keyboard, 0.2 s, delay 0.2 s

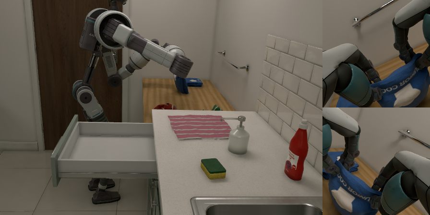R 173 510 2339, 16 95 27, 82 -28 50, 7, tips 23 48 151, 29 73 154, 6 76 153. L 138 508 2450, 30 95 -6, -95 29 -11, 4, tips 22 -49 152, 30 -73 154, 5 -73 154. Base. Camera 1503, 2 33 94, 100 -5 0

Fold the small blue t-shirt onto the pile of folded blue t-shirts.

R> a3 r12 w12 i1 l1 x7 L> a1 r13 w13 e1 l1 x4
